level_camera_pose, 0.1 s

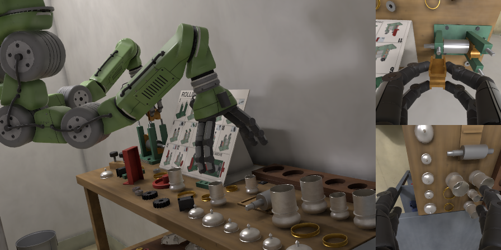R 56 246 1020, 20 98 -5, 84 -14 52, 126, tips 18 -74 147, 18 74 147, -18 74 147, -18 -74 147. L -176 228 1851, 19 98 10, -51 1 86, 18, tips 19 16 145, 18 -19 146, -18 -18 145, -18 16 145. Base. Camera 430, -3 16 99, 98 17 0
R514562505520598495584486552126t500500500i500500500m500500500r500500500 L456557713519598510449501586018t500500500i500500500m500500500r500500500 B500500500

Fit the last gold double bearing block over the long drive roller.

L456561713519597511449500586003t500468481i500547469m500545470r500456470
